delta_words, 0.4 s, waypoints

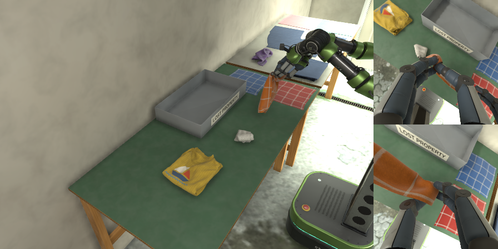R 471 763 1341, -57 79 23, 6 -24 97, 0, tips 0 -5 146, 12 4 148, -12 4 147. L 387 669 1201, -56 82 8, 11 -2 99, 0, tips 0 6 145, 12 -5 147, -12 -4 147. Base. Camera 1004, -3 62 78, 100 4 0

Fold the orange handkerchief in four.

R right 45 up 28 near 7 tipaway 3 ccw 2 tipright 5t500516492i500487494m500488495 L right 24 down 20 near 23 cw 12 tipright 3t500486493i500512494m500511495 B500500500
